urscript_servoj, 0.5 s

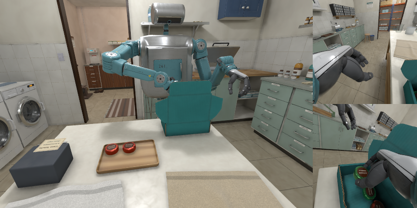R joints 81 25 -100 93 67 -26 38, 475 52 98, -13 36 -93, 70 69 17, 30, tips 16 14 124, 15 75 125, 6 44 63. L joints 10 15 7 133 13 -85 56, 479 279 175, 44 -43 -79, -77 -64 -8, 32, tips 15 -23 125, 21 -70 125, 4 -70 125. Torso joints 383. Base. Camera 1116 -210 384, -93 11 -35, 13 99 -2
servoj([1.4069, 0.4379, -1.7384, 1.6262, 1.1619, -0.4451, 0.6690]) # right
rq_move(175) # right
set_thumb([0.016, 0.014, 0.124]) # right
set_index([0.015, 0.075, 0.125]) # right
set_middle([0.006, 0.044, 0.063]) # right
servoj([0.1742, 0.2660, 0.1295, 2.3290, 0.2321, -1.4831, 0.9722]) # left
rq_move(171) # left
set_thumb([0.015, -0.023, 0.125]) # left
set_index([0.021, -0.070, 0.125]) # left
set_middle([0.004, -0.070, 0.125]) # left
set_torso([0.383])
set_base([0.000, 0.000, 0.0000])

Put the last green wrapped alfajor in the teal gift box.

servoj([1.3034, 0.4055, -1.7330, 1.5769, 1.0408, -0.4129, 0.7053]) # right
rq_move(215) # right
set_thumb([0.016, 0.027, 0.123]) # right
set_index([0.016, 0.063, 0.123]) # right
set_middle([0.006, 0.045, 0.063]) # right
set_index([0.021, -0.070, 0.126]) # left
set_base([0.000, 0.000, 0.0001])
